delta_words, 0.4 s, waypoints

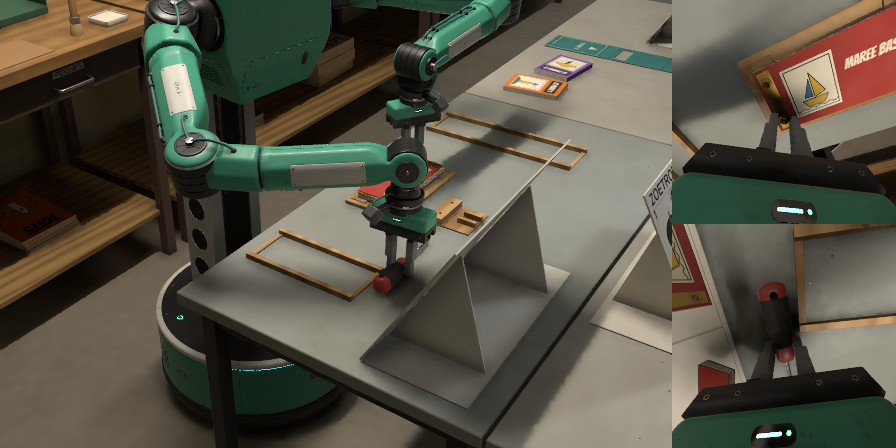R 116 881 1261, -2 100 -5, -85 1 52, 26. L 166 848 1656, 1 100 0, -93 1 -37, 17. Base. Camera 897, 0 53 85, 100 0 0

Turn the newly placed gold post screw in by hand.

R right 0 close 26 L down 1 tipnear 1 ccw 52 B500500500
